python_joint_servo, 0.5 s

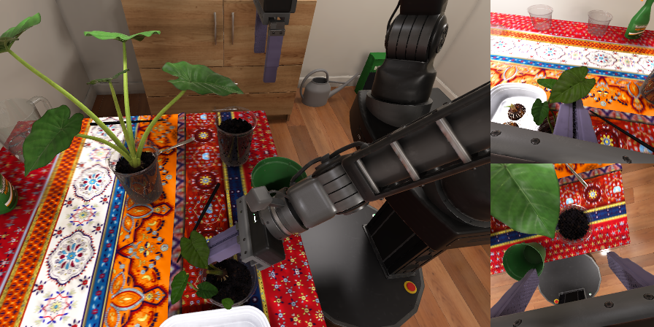R joints -39 9 -20 103 -16 75 24, 442 -135 1065, 0 0 -100, 0 -100 0, 110. L joints -6 23 -7 131 -153 29 135, 594 209 896, 76 4 -64, -4 -99 -11, 3. Torso joints 535. Camera 571 401 1360, -13 -64 -76, -99 13 5
right.servo_j([-0.683, 0.161, -0.356, 1.800, -0.284, 1.318, 0.418])
right.gripper.move(0.110)
left.servo_j([-0.097, 0.406, -0.122, 2.285, -2.672, 0.501, 2.364])
left.gripper.move(0.003)
torso.move(0.535)

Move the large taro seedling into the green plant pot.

right.servo_j([-0.683, 0.162, -0.356, 1.799, -0.284, 1.317, 0.417])
left.servo_j([-0.313, 0.205, -0.213, 2.295, -2.196, 0.392, 1.947])
left.gripper.move(0.000)
